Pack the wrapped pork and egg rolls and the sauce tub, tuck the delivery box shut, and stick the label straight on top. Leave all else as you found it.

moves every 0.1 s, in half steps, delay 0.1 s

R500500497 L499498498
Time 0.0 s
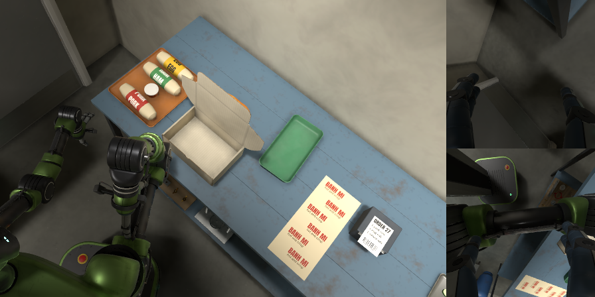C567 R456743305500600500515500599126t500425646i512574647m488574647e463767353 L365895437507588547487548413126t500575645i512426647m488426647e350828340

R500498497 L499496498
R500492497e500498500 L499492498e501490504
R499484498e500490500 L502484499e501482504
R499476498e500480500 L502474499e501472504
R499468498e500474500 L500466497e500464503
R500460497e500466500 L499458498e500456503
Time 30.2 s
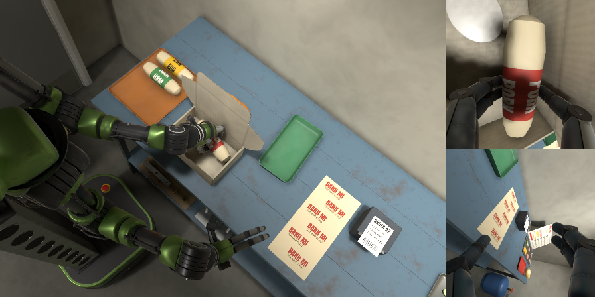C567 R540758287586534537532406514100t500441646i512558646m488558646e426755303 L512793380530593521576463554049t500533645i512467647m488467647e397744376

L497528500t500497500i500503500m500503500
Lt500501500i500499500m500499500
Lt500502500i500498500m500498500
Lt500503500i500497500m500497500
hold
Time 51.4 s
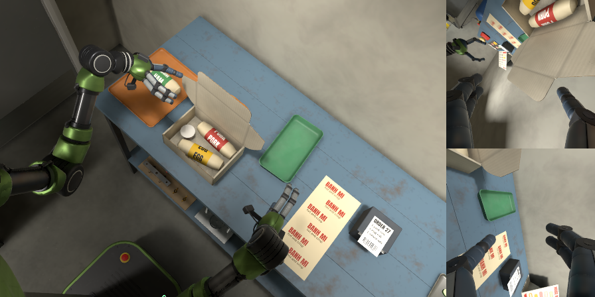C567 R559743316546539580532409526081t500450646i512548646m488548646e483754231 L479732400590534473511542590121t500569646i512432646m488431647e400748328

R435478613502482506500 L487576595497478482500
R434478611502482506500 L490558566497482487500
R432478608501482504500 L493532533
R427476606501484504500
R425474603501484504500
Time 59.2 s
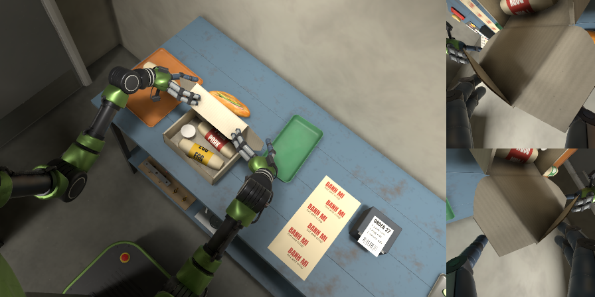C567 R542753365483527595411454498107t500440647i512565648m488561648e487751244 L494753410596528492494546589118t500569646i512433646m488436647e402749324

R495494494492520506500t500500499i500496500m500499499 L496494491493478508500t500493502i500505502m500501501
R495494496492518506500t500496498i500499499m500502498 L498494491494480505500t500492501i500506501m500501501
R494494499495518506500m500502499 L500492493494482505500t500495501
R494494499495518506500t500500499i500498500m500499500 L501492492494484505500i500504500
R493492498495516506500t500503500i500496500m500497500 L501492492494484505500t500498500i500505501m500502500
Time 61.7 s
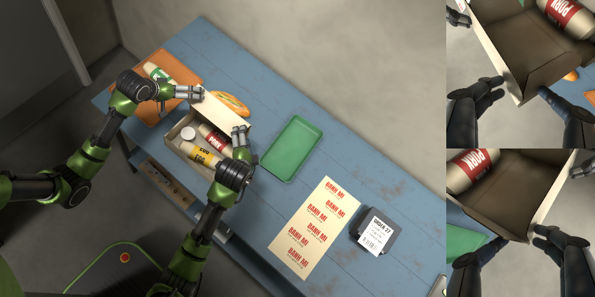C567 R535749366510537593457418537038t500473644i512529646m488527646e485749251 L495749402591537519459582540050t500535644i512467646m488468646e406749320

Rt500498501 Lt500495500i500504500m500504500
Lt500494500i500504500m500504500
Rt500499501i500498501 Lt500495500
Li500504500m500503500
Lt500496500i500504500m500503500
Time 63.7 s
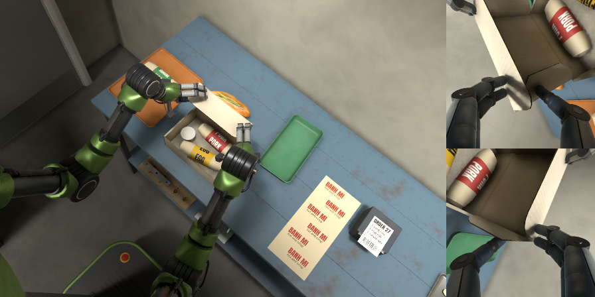C567 R536749366513548587478416550043t500469645i512530646m488528646e489746258 L497749400584549523447584515044t500531646i512470646m488471646e411747325

hold
Rt500505499 Lt500499500
Rt500503500i500496500
R496500491502498499500t500502500 L494502492502504499500m500499500
R486506478503490498500t500499500i500498500m500502500 L483508481504510499500
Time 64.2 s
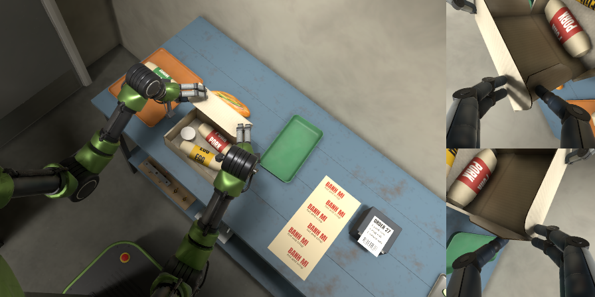C567 R536749366513549587478416550037t500473645i512529646m488524646e489746258 L497749400584549523447584515044t500531646i512470647m488471646e411747325

R474512467505480494500t500497501i500501500m500505501 L470514470508518494500t500501500i500499499m500498500
R469520456511472489500t500496501m500506501 L461518462513526490500t500501500m500499500
R466522456518466484500t500495501i500502500m500506501 L460522460518532484500m500499500
R466528456521464481500 L460526460521536481500t500501500m500499500
R467530457521462481500t500496500i500501500m500503500 L461530462521538481500t500501500i500501500m500499500
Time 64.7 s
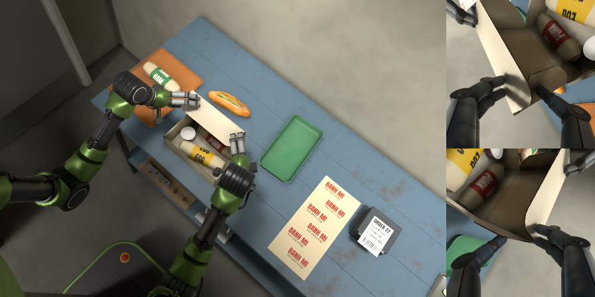C567 R531752359501542591465415539045t500469646i512531647m488531647e485750249 L491752394590542513456585530046t500532645i512468646m488470646e405750319

R468534459519462478500m500501500 L463534465523538485500i500501500m500499500
R471536459516462475500 L464536467526538488500t500501500i500501500m500499500
R474538462512462473500 L467540470528538491500i500501500
R475540464511464471500 L468542472531538494500
R476542468507464470500m500499500 L472542473532536496500i500501500
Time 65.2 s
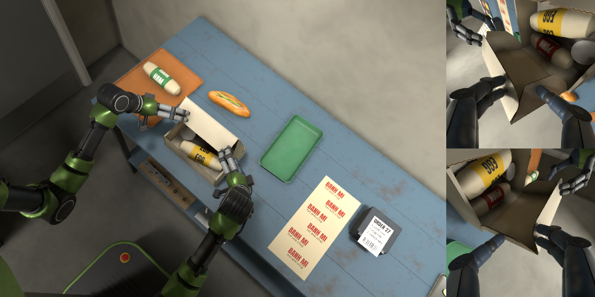C567 R524759351481532593443420517050t500465646i512533647m488532647e479754235 L484759386594533493476580554049t500533645i512468647m488468646e396754310

R478544471503466468500t500501500m500500499 L475542477533536500500t500501500
R481544475502466466500m500500499 L476546478534534504500
R483546478498468464500m500501500 L478546481535532506500t500500501i500499500
R484548479498470464500t500501500m500500501 L481548482536530508500t500499500
R485550481496470462500 L484548482537530509500t500499500
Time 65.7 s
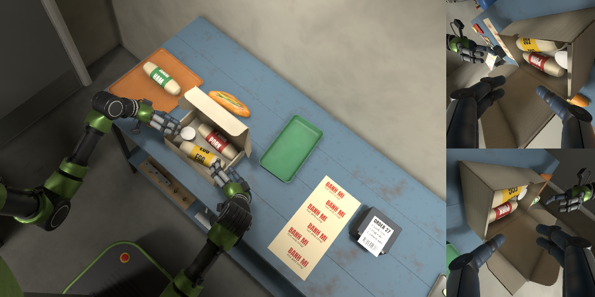C567 R520769345467537587423436498050t500466646i512533647m488532646e475755229 L479769382590538478492564576049t500534646i512468647m488467646e392754305

R487550483494472462500 L485550484539528511500
R490542487494478466500 L490542487533524510500
R494528492496486478500 L494528492
L496512495510506503500
hold
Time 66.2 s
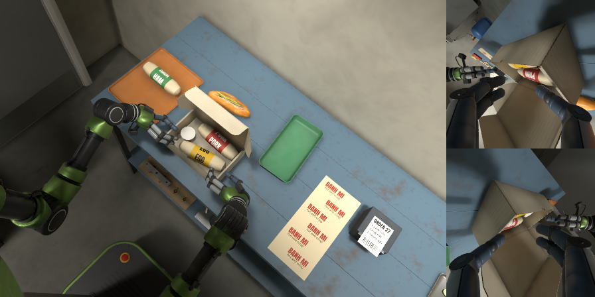C567 R518778343463548580412454487049t500466646i512533647m488532647e473755226 L476778379583549473502546589049t500533646i512467647m488467646e391755302

hold
hold
R514472499504508499500t500497500i500503500m500503500 L487472523502492496500t500504500i500497500m500497500
R533444500507514500500t500489500i500511500m500512500 L475444547502486493500t500512500i500489500m500489500
R547424502512520499500t500481500i500519500m500520500 L468424567503480490500t500520500i500481500m500481500
R551418504512520499500t500481500i500519500m500519500 L469418572503478488500t500518500i500481500m500481500
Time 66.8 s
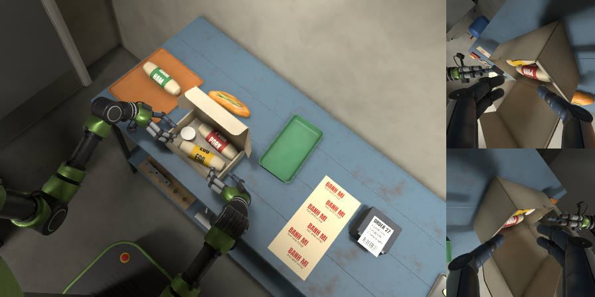C567 R521773343467546582411455489061t500460646i512538647m488538647e474755227 L474773384585547478499544590062t500540646i512462647m488462647e391755304

R553412510512522499500 L480412569503476488500
R557408515512522499500m500506499 L493408566503476488500
R556404520512522499500 L506404564503476488500
R558404523512522499500 L515404562503478488500
R558404526513522497500 L519404558503478488500
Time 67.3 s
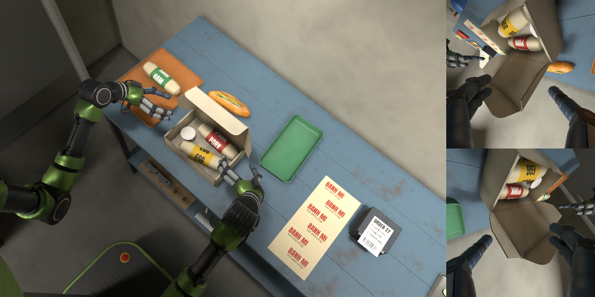C567 R533755346480539590410456500093t500444646i512554647m488554647e478754233 L472754399592540493488543589092t500555646i512446647m488446647e394753312

R555406529512520499500 L523408556503478490500
R537420535510516500500 L530420540503480490500
R516438543507512500500 L541436521502486493500
R490460553504508499500 L554460499502492496500
R474480555 L559478482
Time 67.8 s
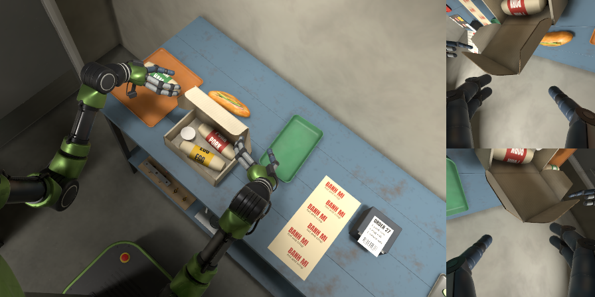C567 R542739353491533594410456507093t500444646i512554647m488555647e484752240 L477739408594534506479543588092t500555646i512446647m488446647e397751319

R472502546 L551502478
R479520531 L537520482
R488534517 L519536488
R492544506 L508544491
R496550501 L502550493
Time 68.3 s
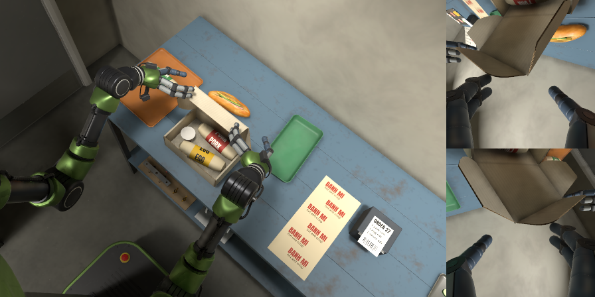C567 R537739362493533594410457509093t500444646i512554647m488555647e484751245 L487739406594534507478543588092t500555646i512446647m488446647e400751318

R496552498 L501552494
R497554500 L500552497
R499550498 L500550497
R499536498 L500536497
Li500501500
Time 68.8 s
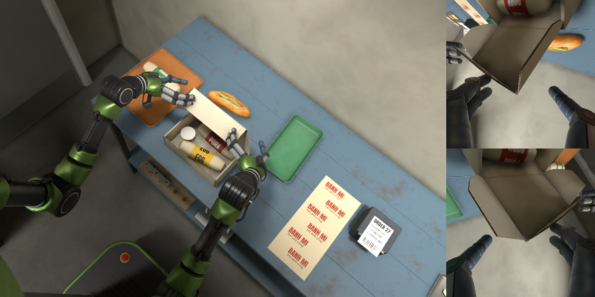C567 R537750362493533594410457508093t500444646i512555647m488555647e482752242 L487750405594533507478543588093t500555646i512445647m488446647e398752315

R499506498
Ri500499500 L499500498
hold
hold
R496498498498508504500t500501500m500499500 L498498497496492501500t500499500i500502500m500502500
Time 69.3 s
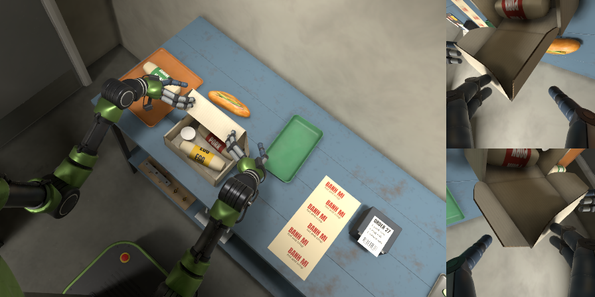C567 R537753362493533594410457508093t500444646i512555647m488555647e481752241 L487753405594533507478543588092t500555646i512445646m488446647e398752314

R492496496496516508500t500506500i500495500m500495500 L497496492491484502500t500494500i500505500m500505500
R490494497494520512500 L500494490487478503500
R492492499495522514500t500506500i500495500m500495500 L501492492485478504500t500494500i500506500m500505500
R494492502495522514500t500506500i500494500m500495500 L504492495485478504500t500495500i500506500m500505500
R496492505495520516500t500505500i500494500m500494500 L506492495484480505500t500495500i500506500m500505500
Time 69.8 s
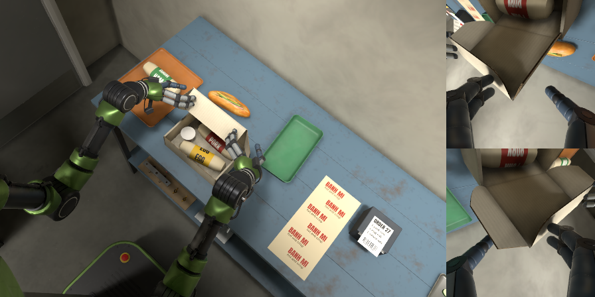C567 R536752362502535594415451520082t500451646i512550646m488550647e481752242 L487752404592536516467549581081t500549646i512450646m488451647e398753312

R496492508493520518500t500505500i500494500m500494500 L508492497482480503500t500495499i500507500m500505500
R497492510493520520500t500505500i500494500m500494500 L510490497480480503500t500495499i500507500m500505500
R499490511493522520500t500505500i500494500m500495500 L513490500478478504500t500495500i500507500m500506500
R500490513491522522500t500506499i500494500m500495500 L514488502478478504500t500495500i500506500m500506500
R501488514493520523500t500506499i500494500m500495500 L516490501476478505500t500494500i500506500m500506500
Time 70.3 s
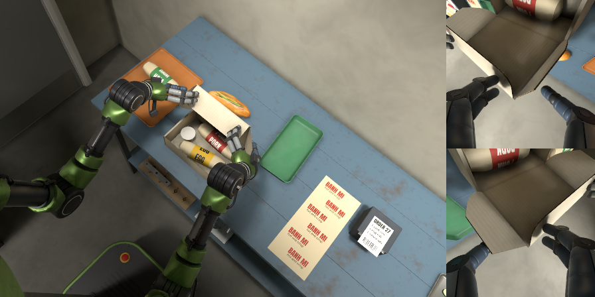C567 R536751364510540591427441534067t500458646i512542646m488541646e482751247 L489750404588541524455558567066t500541645i512458646m488459647e401752314

R499488516494520525500t500506500i500494500m500494500 L517490502474480502500t500495500i500506500m500505500
R498490514496518528500t500506500i500494500m500494500 L514492499472482499500t500495500i500506500m500505500
R494492509500516533500t500507499i500493499m500493499 L512494496469486496500
R492496506504512535500t500508499i500493499m500493499 L508496491466488491500t500496500i500505500m500505500
R489496506508510537500t500509498i500492499m500493499 L507496490465490487500t500495499i500505500m500505499
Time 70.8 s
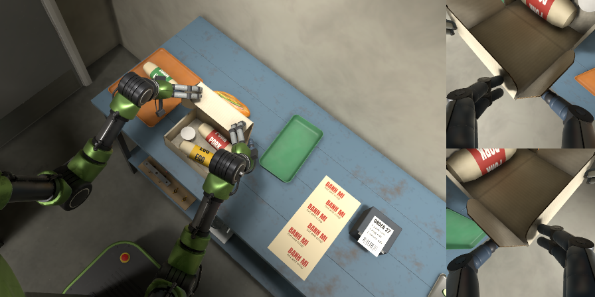C567 R535749367513545588447428545049t500467645i512533646m488532646e485748255 L492749404585546526447572546051t500534645i512466646m488466647e407749320

R489500506512508536500t500509499i500492500m500493500 L507498490467490483500t500495499i500505500m500505499
R488500504514508532500t500508499i500493500m500494500 L507500490471492482500t500495500i500505500m500504500
R491500502511506521500t500504500i500496500m500497500 L504500492479494486500t500496500i500504500m500504500
Rt500503500i500497500m500498500 Lt500496500i500504500m500504500
Rt500503500i500497500m500498500 Lt500495500i500504500m500504500
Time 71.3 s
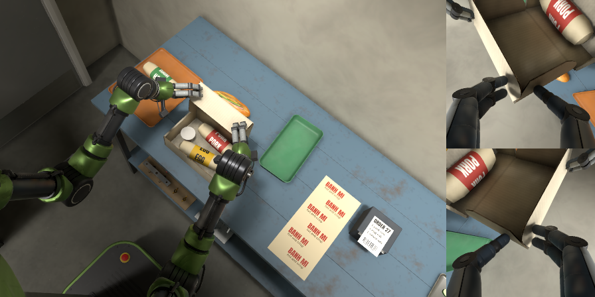C567 R534749368510541591465416541035t500474644i512526645m488525646e486747255 L494749403588541523453584529040t500529645i512472646m488472646e407749322

L500498497i500504500
Rm500498500 Lt500496499i500504499m500503499
Rt500501500m500500501 Lt500496499i500505499m500503500
Ri500499501 Lt500499500i500503500m500502500
Lt500499500
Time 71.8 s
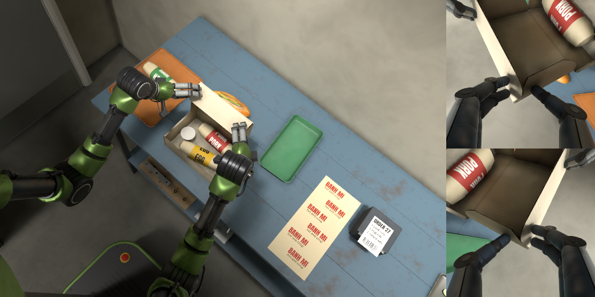C567 R534749368509540591465416541032t500475644i512525646m488523646e486747255 L494749403588541523454584528032t500525644i512475646m488477646e407749322

Rt500500501
R494502492502494499500 L492502493503504500500
R483508481504486495500t500499501i500501500m500501500 L481508482508512497500m500499501
R474516467507478490500 L468514469514522495500t500500501i500501500
R468520459509472483500t500500499i500499500m500499500 L461520462518530494500t500501500i500501500m500501500
R466524456510468480500t500499499i500501500m500501500 L458524459522534493500t500502500i500499500m500499499
